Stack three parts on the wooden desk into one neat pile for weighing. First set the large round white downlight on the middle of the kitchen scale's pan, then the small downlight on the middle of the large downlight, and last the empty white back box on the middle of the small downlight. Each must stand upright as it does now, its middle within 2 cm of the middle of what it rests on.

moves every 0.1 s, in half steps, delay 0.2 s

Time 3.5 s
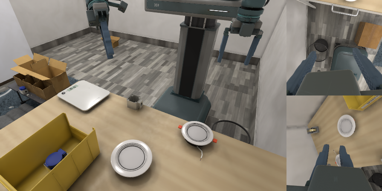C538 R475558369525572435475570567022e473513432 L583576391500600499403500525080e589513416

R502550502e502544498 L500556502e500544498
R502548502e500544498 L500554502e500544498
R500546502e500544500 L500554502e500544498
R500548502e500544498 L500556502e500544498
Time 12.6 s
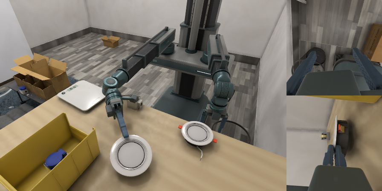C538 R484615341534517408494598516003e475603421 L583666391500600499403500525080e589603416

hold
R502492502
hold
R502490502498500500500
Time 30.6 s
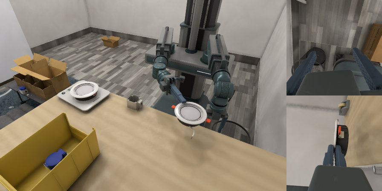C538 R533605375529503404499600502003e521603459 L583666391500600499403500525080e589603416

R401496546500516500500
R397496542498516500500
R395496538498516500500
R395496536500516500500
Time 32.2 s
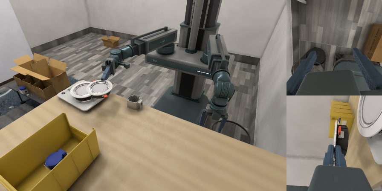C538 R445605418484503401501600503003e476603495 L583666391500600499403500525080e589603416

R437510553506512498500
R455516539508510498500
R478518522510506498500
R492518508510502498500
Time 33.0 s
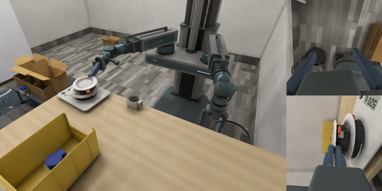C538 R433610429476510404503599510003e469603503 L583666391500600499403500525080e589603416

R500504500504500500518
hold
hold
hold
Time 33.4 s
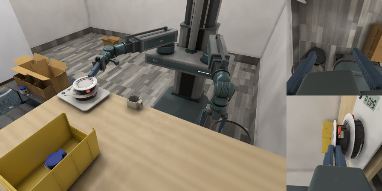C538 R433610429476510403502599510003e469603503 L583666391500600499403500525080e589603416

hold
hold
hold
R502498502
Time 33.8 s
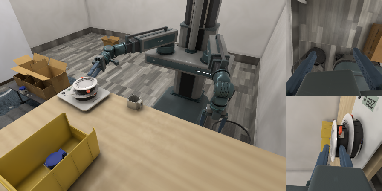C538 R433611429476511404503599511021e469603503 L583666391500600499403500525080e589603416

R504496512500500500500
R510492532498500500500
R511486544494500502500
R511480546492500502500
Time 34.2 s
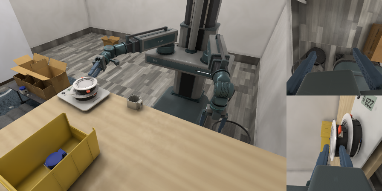C538 R434610433476510404502599510021e470603506 L583666391500600499403500525080e589603416

R510482532
hold
hold
R500496502500500500500
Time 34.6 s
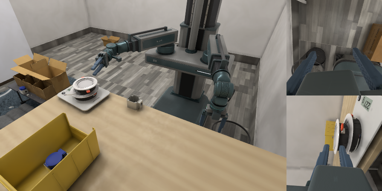C538 R435608438476507403502600507021e472603512 L583666391500600499403500525080e589603416

hold
R500492502 L500494502
R500482500e498484500 L500482502e500484498
R502464500e500468500 L500464500e500468498
R502450502e500456500 L502450500e500456496
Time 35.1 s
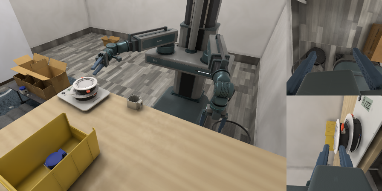C538 R435607439476507403502600506021e472602512 L583666391500600499403500525080e589602416

R502440502e500454500 L502440500e500454498
R500442502e500456500 L500440502e500456498
R500444500e498456500 L500440502e500456498
R500448502e498456500 L500442502e500456498
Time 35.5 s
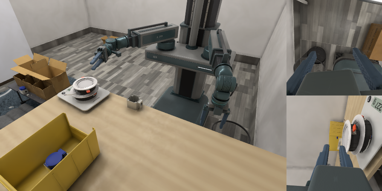C538 R435597439476505403501600505021e472592512 L583656391500600499403500525080e589592416

R502454502e500456500 L502448500e500456498
R502468502e500462500 L502460500e500462498
hold
R500496500
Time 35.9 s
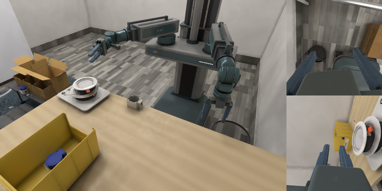C538 R435588439476506403502600506021e472583512 L583646391500600499403500525080e589583416

hold
hold
R510504488506500510540
R518512474512500518540
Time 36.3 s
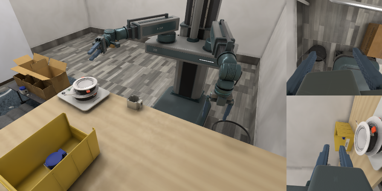C538 R435587438476507403502600507021e472583512 L583645391500600499403500525080e589583416

R527516462516502526540
R531520456518502530540
R535522457520500532540
R537522459522500532540
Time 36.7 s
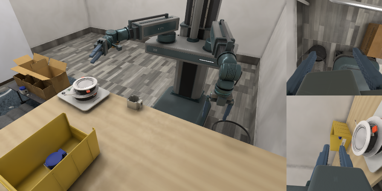C538 R440591431473513405484597518035e477583505 L583645391500600499403500525080e589583416

R541524461522498532530
R543522463522498530500
R543522465522498530500
R545522467522496530500
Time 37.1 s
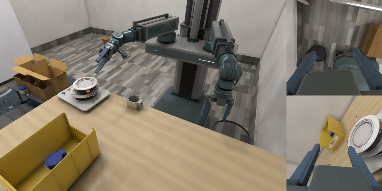C538 R447596423470521407464588531062e485583497 L583645391500600499403500525080e589583416

R546522471524494530500
R548524473524494530500
R552524475524494528500
R552522477524494528500
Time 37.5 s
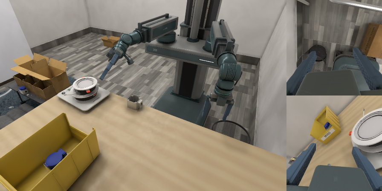C538 R457601415467529410445572543080e494583490 L583645391500600499403500525080e589583416

R554522481524492528500
R556522483524492528500
R558522487526490528500
R558522489526490528500
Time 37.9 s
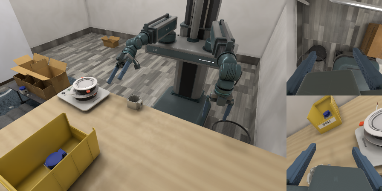C538 R470607409464538415428547551080e504583485 L583645391500600499403500525080e589583416

R560522491526488528500
R562522495526488526500
R562522499524488524500
R558520499524488522500
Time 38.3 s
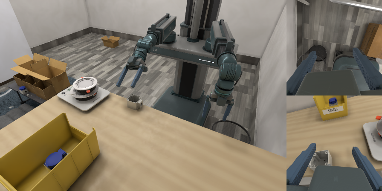C538 R481611407463546419418524552080e515583480 L583645391500600499403500525080e589583416

R550516501520490518500
R538510503514492514500
R520504502508494508500
R506500502
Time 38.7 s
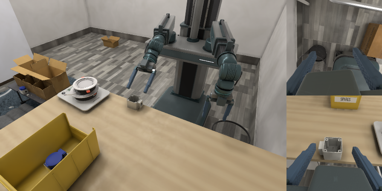C538 R493616407461552424412503547080e524583478 L583645391500600499403500525080e589583416

hold
hold
hold
hold
R500498500
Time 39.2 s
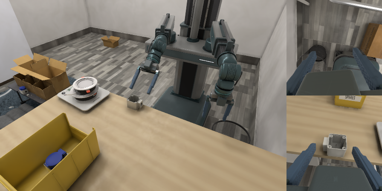C538 R494616407461553425411500546080e524583478 L583645391500600499403500525080e589583416

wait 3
R494512490506500496500
R486526480514500492500
R482532472516500492500
R484530474516502492500
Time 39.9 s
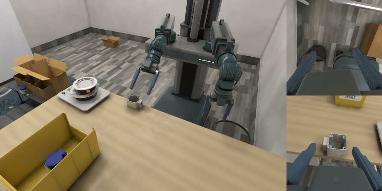C538 R493618405462557427411500546080e522583474 L583645391500600499403500525080e589583416

R484528476516502492500
R486524478514500492500
R488520480512500494500
R492514484510500496500
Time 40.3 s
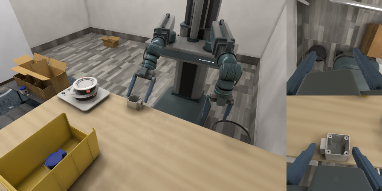C538 R490625399466567434411500546080e518583463 L583645391500600499403500525080e589583416

R496508492
R498500500502500498500
hold
R500496502500500500481
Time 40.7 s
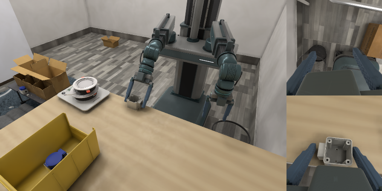C538 R488628396468572438411500546080e516583459 L583645391500600499403500525080e589583416

hold
hold
hold
hold
R500498502500500500494
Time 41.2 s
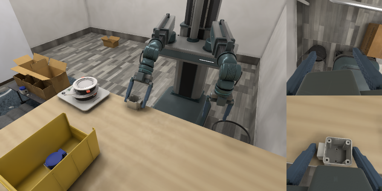C538 R488628396468572438411500546066e516583459 L583645391500600499403500525080e589583416

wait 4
R500494500 L500494502
R500482500e500484500 L500482502e500484498
R500464502e500468500 L500464502e500468498
R500448502e502458504 L500450502e500458498
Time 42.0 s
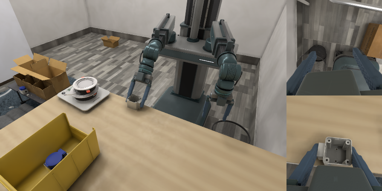C538 R488627396468572438411500546064e516581459 L583645391500600499403500525080e589581416

R500440502e502454506 L500440502e500454498
R502438502e504456508 L500438502e500456498
R502442502e502456504 L500440502e500456498
R500446502e500456502 L500440500e500456498
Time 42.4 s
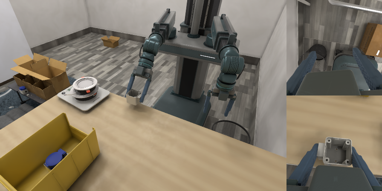C538 R488616396467571437411500546064e516572460 L583634391500600499403500525080e589572416

R500452502e498456498 L500446500e500456496
R500464502e496460494 L500458502e500460498
Re498480496 L500476502
hold
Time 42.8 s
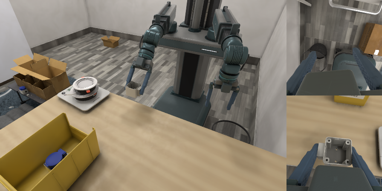C538 R488608396468571438411500546064e516562459 L583626391500600499403500525080e589562416

hold
hold
R500496502
R496494502498500500500
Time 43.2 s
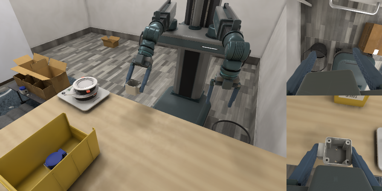C538 R488607396468572438411500546064e515561459 L583624391500600499403500525080e589561416

R470486498494502504500
R440478497490504506500
R412474501486508508500
R396470506486510508500
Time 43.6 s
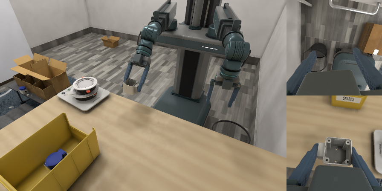C538 R482605396466569436412500547064e512561459 L583624391500600499403500525080e589561416

R390474514488510508500
R390480524492510506500
R391486536494510504500
R393490542496510502500
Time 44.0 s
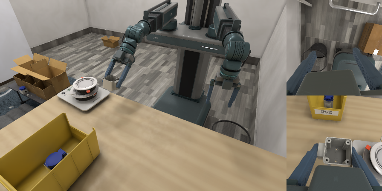C538 R459600398458561433415500553064e497561462 L583624391500600499403500525080e589561416

R397496548500512500500
R401502550502512500500
R415510547506510496500
R431518539510508492500
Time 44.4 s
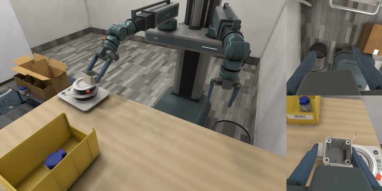C538 R436600408453561436420500560064e481561468 L583624391500600499403500525080e589561416

R458520521512504492500
R484520508512502492500
R498518502510502492500
R500514502508500492500
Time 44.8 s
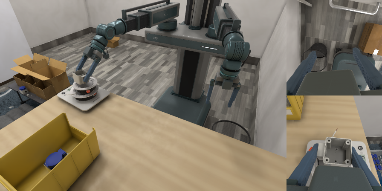C538 R426604413454568443422500562064e471561468 L583624391500600499403500525080e589561416

R500508502
R502500502502500498500
hold
hold
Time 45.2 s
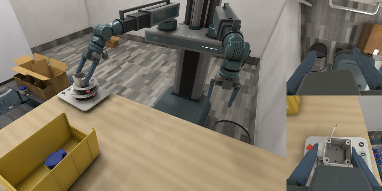C538 R426607413457572446422500563064e470561466 L583624391500600499403500525080e589561416

R500496500500500500516
hold
hold
hold
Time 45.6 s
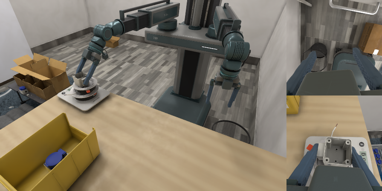C538 R426607413457572446422500563064e470561466 L583624391500600499403500525080e589561416

hold
hold
R502496504
R510484512494500506500
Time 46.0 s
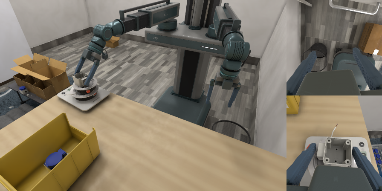C538 R426607413457572446422500563080e470561466 L583624391500600499403500525080e589561416

R520468524486500512500
R529458536480500514500
R535452545478500516500
R541446553478500518500
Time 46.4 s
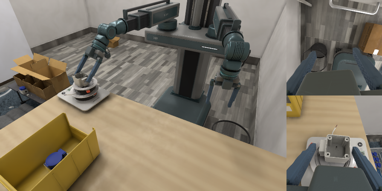C538 R430602418452564440422500563080e476561474 L583624391500600499403500525080e589561416

R545444557478500520500
R539450551480500516500
R529462538486500512500
R514478520492500506500
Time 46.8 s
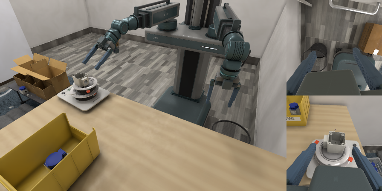C538 R439591429445547431422500563080e489561491 L583624391500600499403500525080e589561416

hold
R500496500
hold
hold
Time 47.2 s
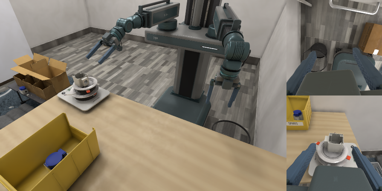C538 R440589431444543430422500563080e492561494 L583624391500600499403500525080e589561416

hold
hold
hold
hold
